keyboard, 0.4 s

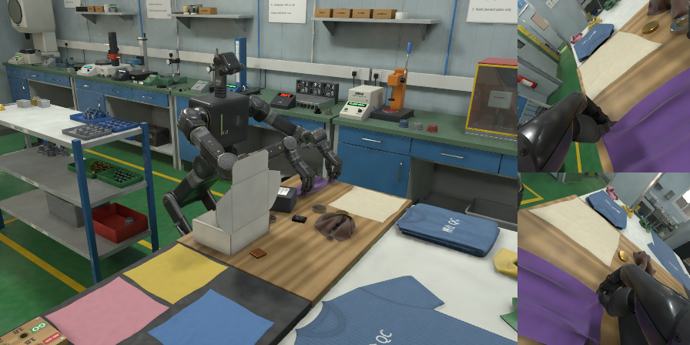R 225 796 1835, 0 100 1, 76 1 -65, 0, tips 16 49 120, 23 56 126, 3 55 125, -13 50 122, -28 51 109. L 369 806 1999, -1 100 0, -76 -1 65, 0, tips 12 -43 124, 21 -48 125, 1 -51 125, -13 -47 122, -28 -49 109. Base. Camera 1659, 0 36 93, 100 -1 0

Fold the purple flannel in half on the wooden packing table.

L> a1 r9 w1
